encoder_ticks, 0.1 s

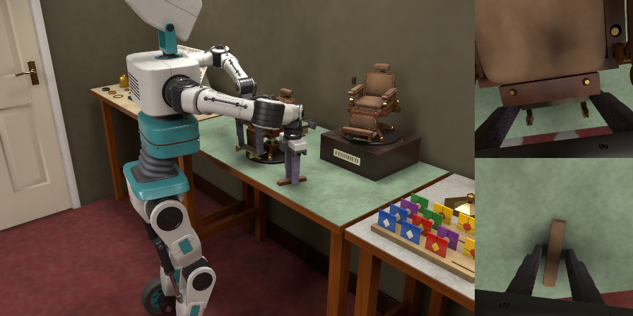R joints 90 63 -107 112 -96 74 -127, 406 -303 13, 0 0 -100, -7 -100 0, 40. L joints 94 4 -102 102 88 -79 110, 359 -49 59, 6 1 -100, 22 -98 0, 111. Torso joints 388. Base. Camera -349 -1596 753, 35 85 -40, 92 -40 -4
3072,2769,829,3323,952,2892,608,40,3116,2091,890,3203,3050,1150,3304,111,388,0,0,2048

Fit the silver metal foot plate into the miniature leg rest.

3072,2769,829,3323,952,2892,608,0,3115,2091,889,3203,3048,1151,3298,128,388,0,0,2048
